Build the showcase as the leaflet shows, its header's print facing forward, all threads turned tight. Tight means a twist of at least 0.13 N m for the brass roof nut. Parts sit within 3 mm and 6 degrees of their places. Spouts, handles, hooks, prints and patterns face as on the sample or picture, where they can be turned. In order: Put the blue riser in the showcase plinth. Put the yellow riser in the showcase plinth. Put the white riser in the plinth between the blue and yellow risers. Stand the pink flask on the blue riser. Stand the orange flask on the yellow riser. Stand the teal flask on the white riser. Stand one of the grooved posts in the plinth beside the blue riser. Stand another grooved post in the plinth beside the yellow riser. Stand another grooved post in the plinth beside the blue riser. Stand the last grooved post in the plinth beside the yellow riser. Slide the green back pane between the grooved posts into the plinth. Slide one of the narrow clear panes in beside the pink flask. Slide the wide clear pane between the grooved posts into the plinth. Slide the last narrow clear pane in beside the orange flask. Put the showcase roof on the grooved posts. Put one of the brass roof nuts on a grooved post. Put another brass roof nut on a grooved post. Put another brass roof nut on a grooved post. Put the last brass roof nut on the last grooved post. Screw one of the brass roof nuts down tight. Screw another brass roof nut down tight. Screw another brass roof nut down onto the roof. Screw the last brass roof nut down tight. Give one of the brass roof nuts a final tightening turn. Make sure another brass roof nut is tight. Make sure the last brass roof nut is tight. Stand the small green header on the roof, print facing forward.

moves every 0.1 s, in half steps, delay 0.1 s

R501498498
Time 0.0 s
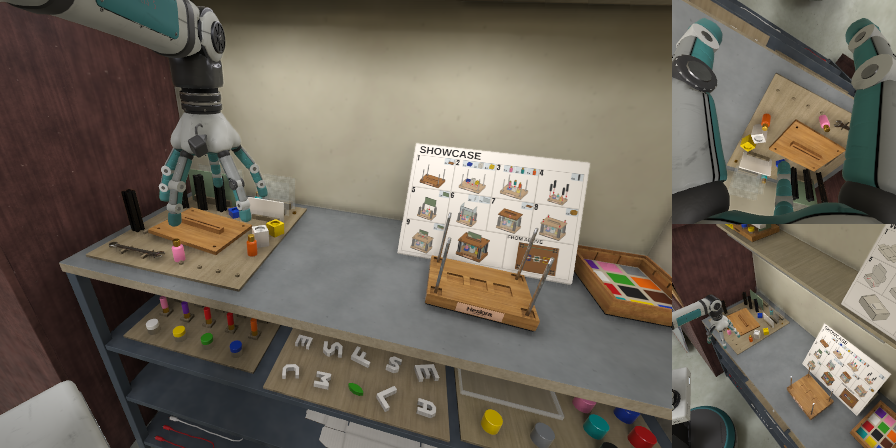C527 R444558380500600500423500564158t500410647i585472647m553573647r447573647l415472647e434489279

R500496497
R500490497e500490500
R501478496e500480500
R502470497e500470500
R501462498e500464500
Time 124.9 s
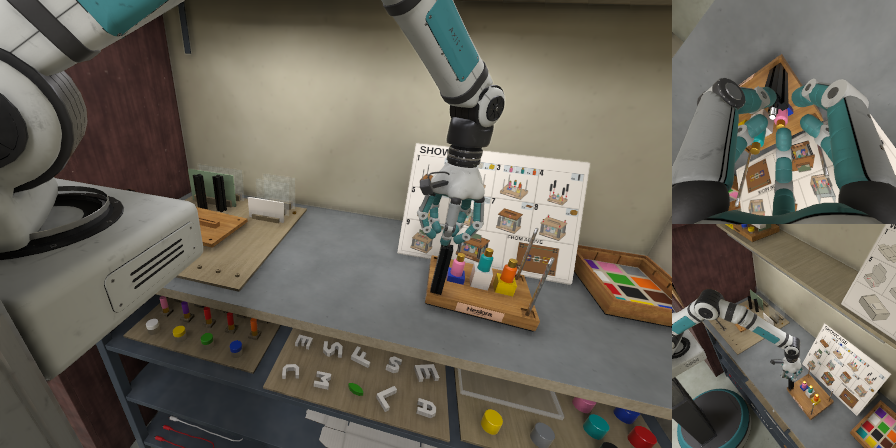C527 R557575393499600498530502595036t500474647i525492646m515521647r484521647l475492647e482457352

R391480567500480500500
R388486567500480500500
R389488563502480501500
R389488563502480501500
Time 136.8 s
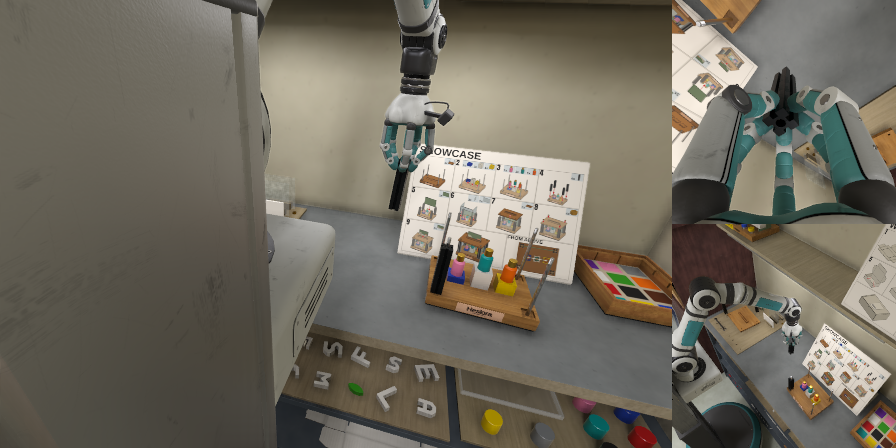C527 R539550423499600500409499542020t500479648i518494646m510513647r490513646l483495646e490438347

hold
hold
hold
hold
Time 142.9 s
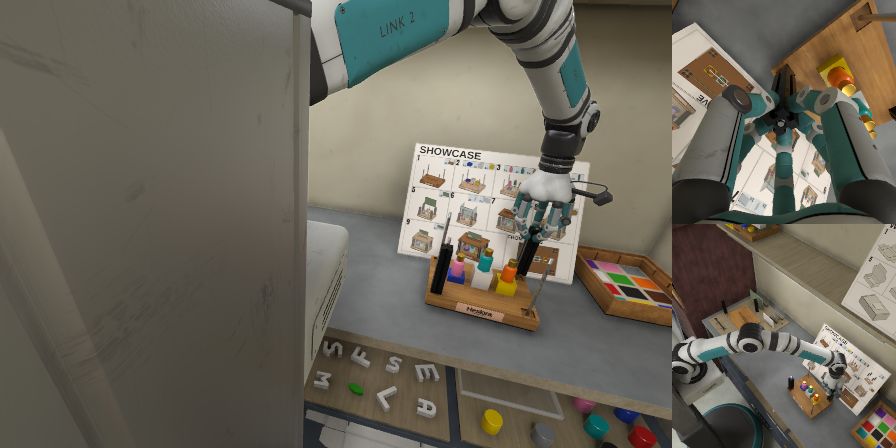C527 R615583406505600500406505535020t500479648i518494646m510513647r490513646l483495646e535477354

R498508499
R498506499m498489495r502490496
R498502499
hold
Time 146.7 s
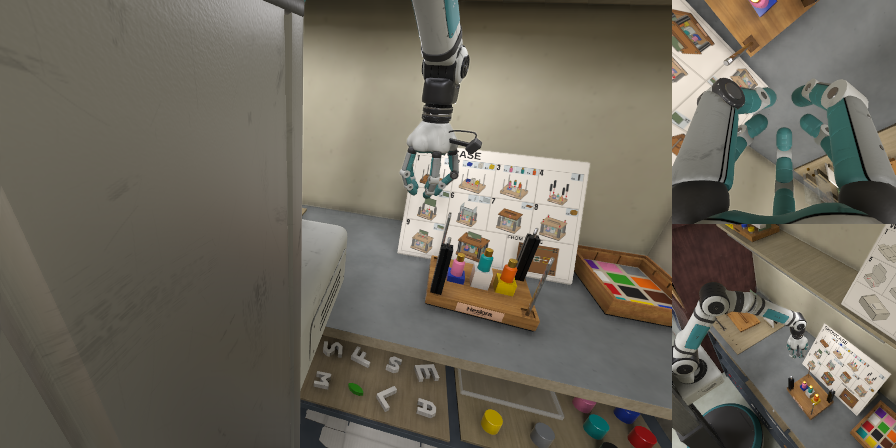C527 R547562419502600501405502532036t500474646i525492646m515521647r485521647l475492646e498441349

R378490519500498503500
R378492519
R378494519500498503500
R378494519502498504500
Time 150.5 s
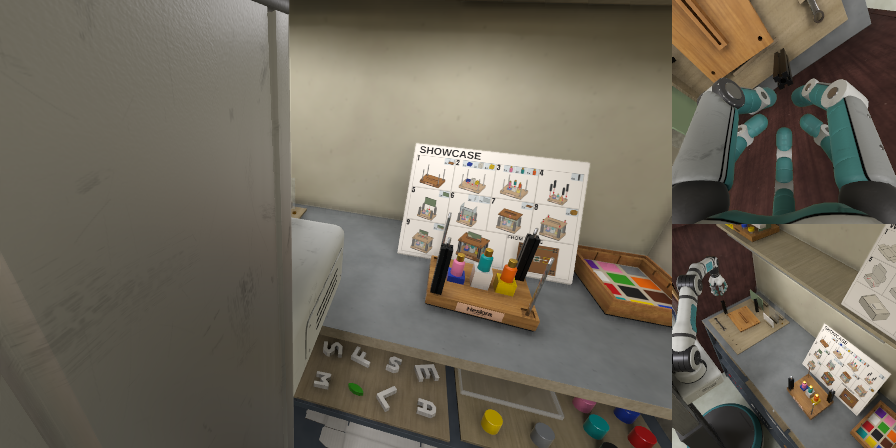C527 R358564453493600503404492526036t500474646i525492646m515521647r485521647l475492646e422473371

hold
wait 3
R500506497502500501500t500496500i503499500m502503500r497503499l496499500
R498520499i504499500m503504500
R497542500r498503500
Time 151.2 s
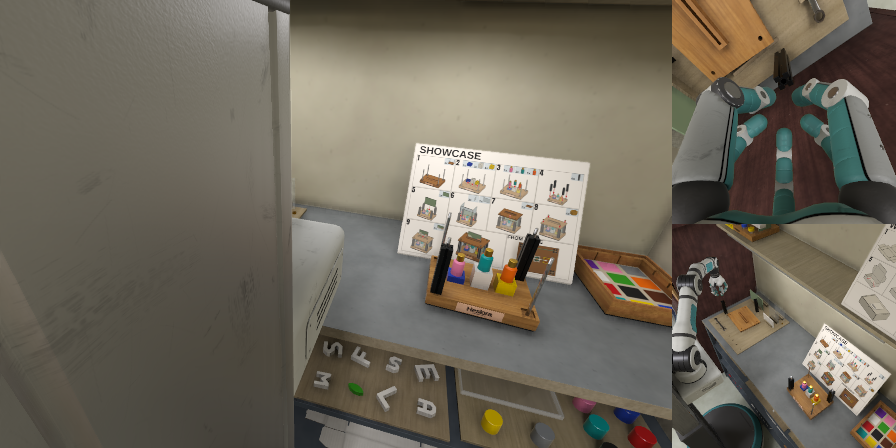C527 R358566453492600504404492526039t500472646i526491646m516522647r484522646l474491646e422473371

R493560503m501502500
R493574503499502502500
R494578501
R498566499
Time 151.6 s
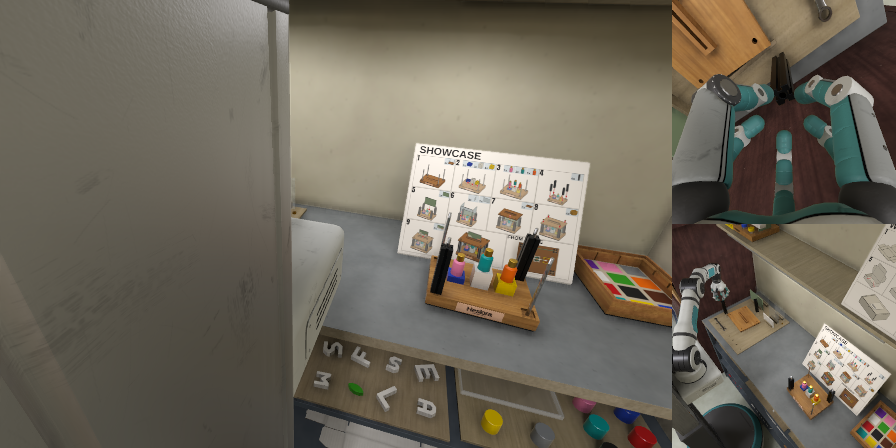C527 R357577454492600503404491526044t500470646i529491646m518525647r483524647l472491646e420480374

R500550497
R503534495
R502522497
R502510497
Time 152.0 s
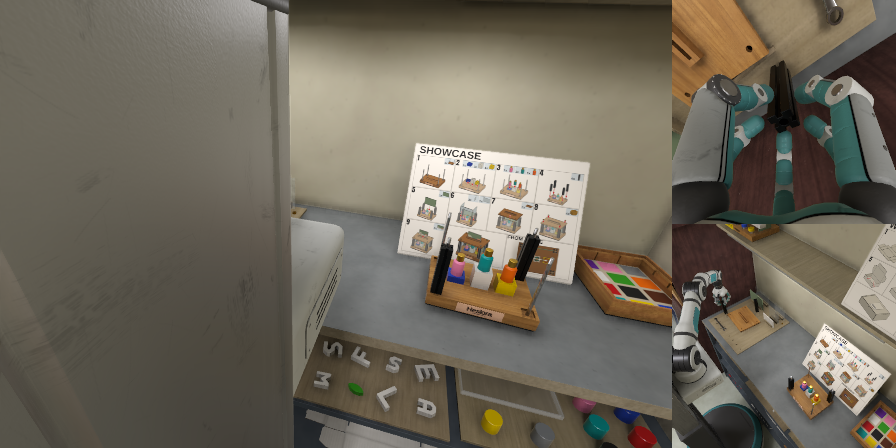C527 R356590454492600503404491527044t500470646i529491646m518525647r483525647l471491646e418487376

hold
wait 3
Rt500503500i497501500m498497500r502497500l503501500
Rt500505500i496501500m497496500r503496500l504501500
Ri496501500m497496500r503496500l504501500
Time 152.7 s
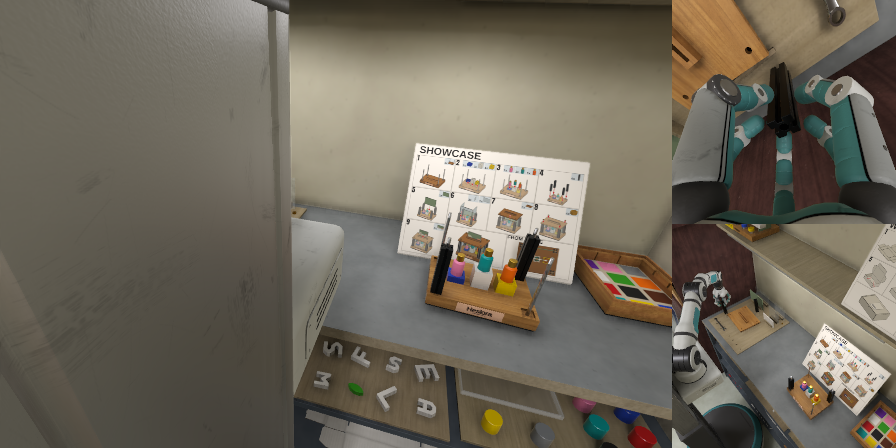C527 R356592454492600503404491527043t500471646i528491646m517524647r483524647l472491646e418488376

Rt500505500i496501500m497496500r503495500l504501500
Rt500504500i496502500m497496500r503495500l504501500
Rt500504500i496502500m497496500r503495500l504502500
Rt500505500i496502500m497495500r503495500l504502500
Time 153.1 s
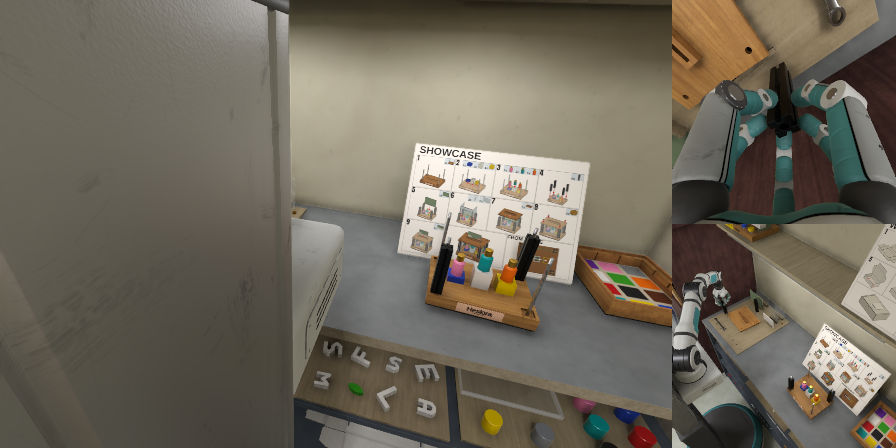C527 R356591454492600503404491527031t500477646i524492646m514520647r486519647l477492646e418488376

Ri495501500m497495500r503495500l504502500
Rt500499500i495501500m500499499r501499499l505501500
Ri495501500l500500499
Rt500500499i495502500l500500499
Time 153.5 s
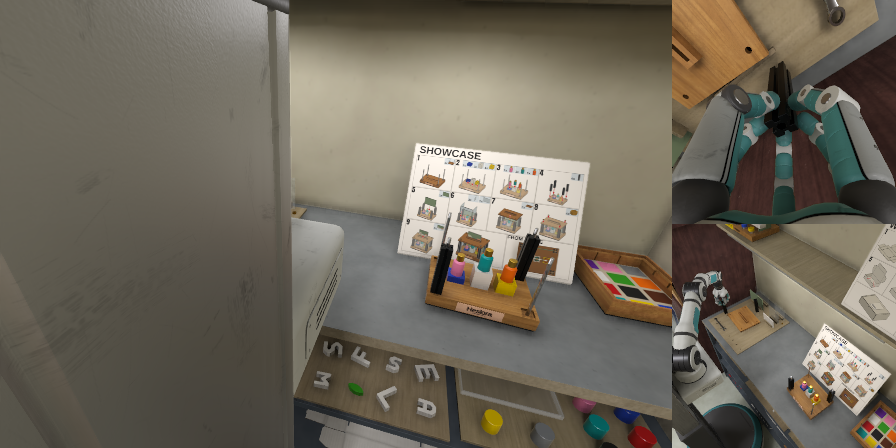C527 R356591454492600503404491527025t500479647i519494647m513517648r489516648l480494647e418488376

Rt500507498i494502497m494493497r505493497l507502497
Rt500512495i489503493m490487493r509487493l515505493
Rl516505492
Ri489502494
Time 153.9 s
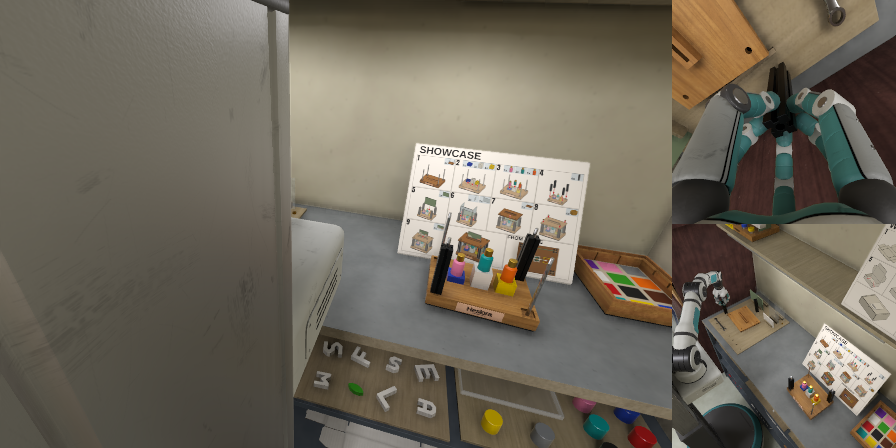C527 R356592454492600503404491527021t500480647i516495646m511515646r490514646l480494647e418488376

Ri490502494m492490494r506489494
hold
Ri490501494
hold
R502488497
R502474497
R520460492i490500495r504489494
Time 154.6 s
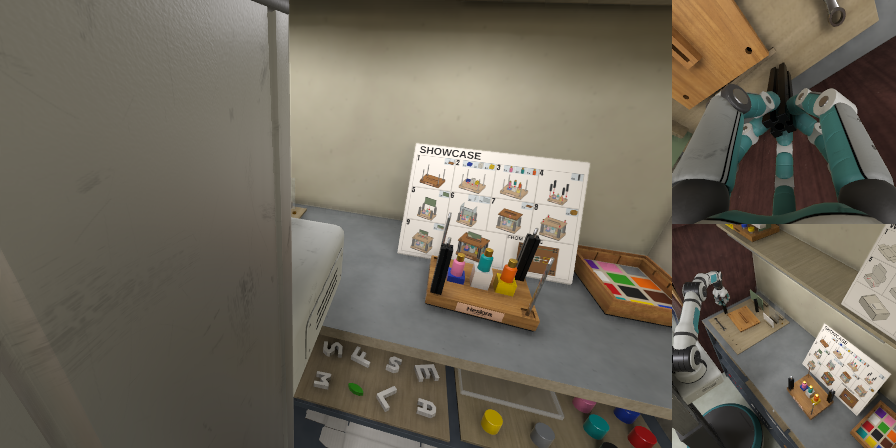C527 R356591454492600503404491527021t500479647i516496645m511515646r491514646l480494647e418488376

R556452484
R591450479t500512494i488500494m491489493r505487493l517505491
R612458474501498498500t500514493i487500493m490487492r506486492l519506490
R621466471t500515492i485501492m490486491r507484491l520506489
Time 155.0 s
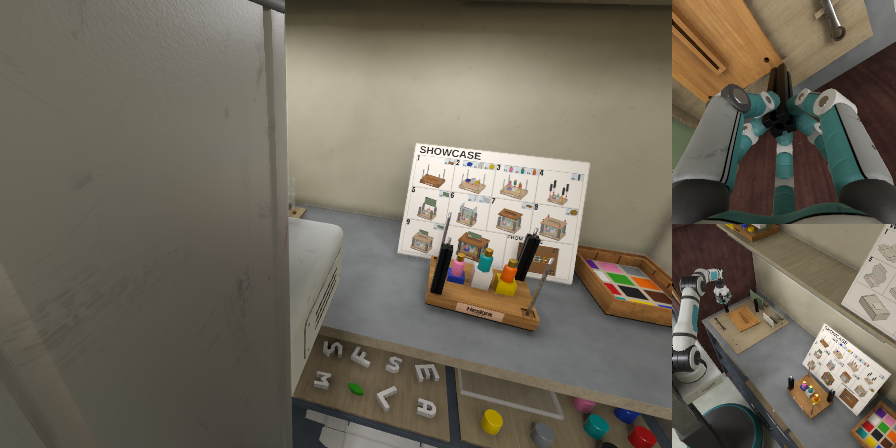C527 R367582452491600504404491527021t500479647i516496645m511515646r491514646l480494647e424473373

R623470470r506485491
R623472473500498500500i486500492
R623472473
R625472474
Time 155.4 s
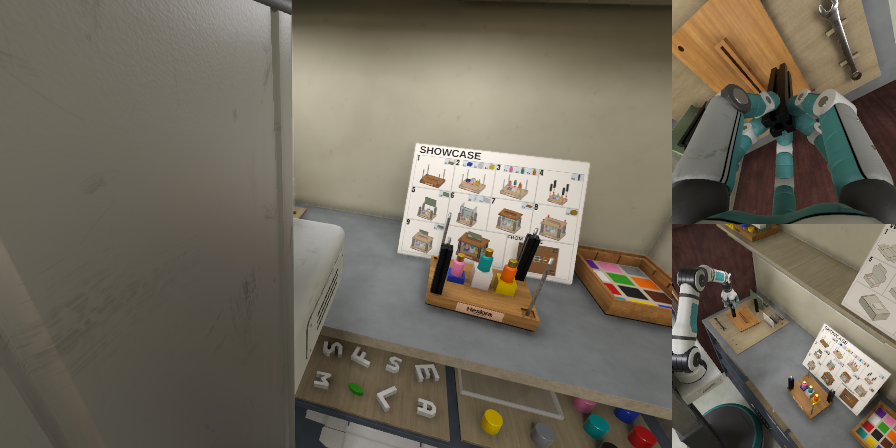C527 R394576446491600504404491525020t500479647i515496645m511514646r491513646l480493647e438456368

R625472474500498497500
R625474476
R625474476i487499493m491487492r505485492l520507488
R625474476498498499500
